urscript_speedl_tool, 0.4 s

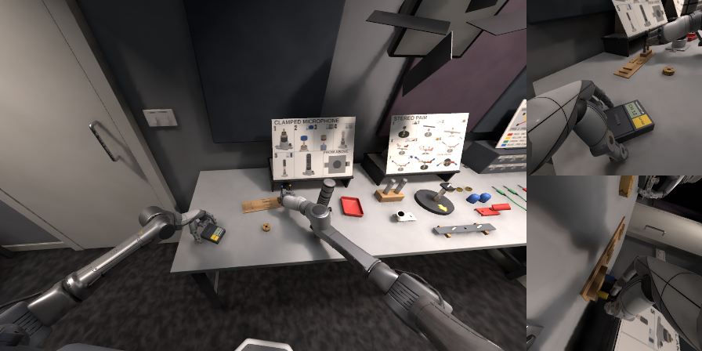R 130 652 605, 9 34 94, -100 0 9, 7, tips 16 34 135, 17 66 135, 6 47 81, -11 44 72. L -241 687 421, 39 91 -15, -37 1 -93, 56, tips 11 -2 134, 16 -100 135, 7 -47 80, -11 -44 71. Base. Camera 707, 0 66 75, 100 0 0

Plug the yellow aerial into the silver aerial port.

speedl(in_tool([0.002, -0.001, 0.001, 0.00, 0.00, 0.00]), a=5) # right
rq_move(255) # right
set_thumb([0.002, 0.015, 0.000]) # right
set_index([0.001, -0.012, 0.000]) # right
set_middle([0.000, 0.000, 0.000]) # right
set_ring([0.000, 0.000, 0.000]) # right
speedl(in_tool([0.000, 0.000, 0.000, 0.00, 0.00, 0.00]), a=5) # left
rq_move(117) # left
set_thumb([0.000, 0.000, 0.000]) # left
set_index([0.000, 0.000, 0.000]) # left
set_middle([0.000, 0.000, 0.000]) # left
set_ring([0.000, 0.000, 0.000]) # left
set_base([0.000, 0.000, 0.000])
